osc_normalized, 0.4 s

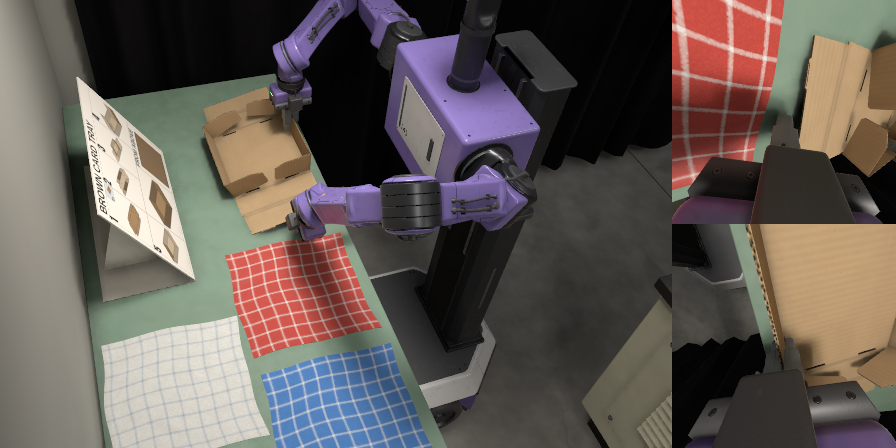R 318 -317 61, 0 0 -100, 100 3 0, 6. L 383 -13 17, 1 -50 -87, 3 -87 50, 0. Base. Camera 706 937 1185, -26 -60 -75, -94 33 7

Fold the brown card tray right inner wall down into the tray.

[0.001, -0.001, 0.035, 0.000, 0.000, 0.000, 1.00, 0.019, -0.032, -0.001, -0.007, -0.012, 0.000, 1.00, 0.000, 0.000, 0.000]
